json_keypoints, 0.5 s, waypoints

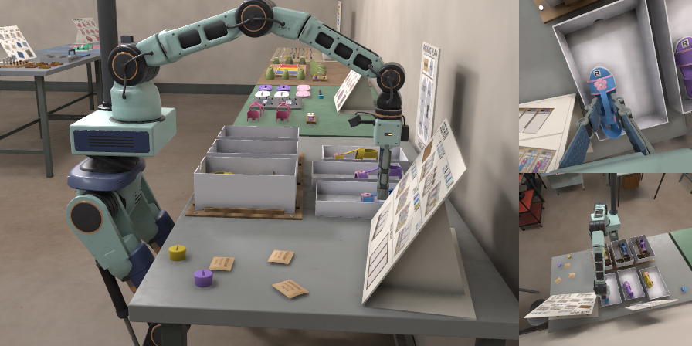R 682 -118 57, -1 0 -100, 7 100 0, 26. Base. Camera 489 -1553 524, -8 95 -29, 100 8 0
{"arm": {"points": [683.1, -118.8, 176.9, 680.5, -141.0, 56.8, 683.6, -95.5, 57.0]}, "base": [0.0, 0.0, 0.000]}

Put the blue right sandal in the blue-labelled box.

{"arm": {"points": [682.9, -118.7, 177.7, 681.3, -128.1, 57.6, 682.7, -108.2, 57.7]}, "base": [0.0, 0.1, 0.000]}
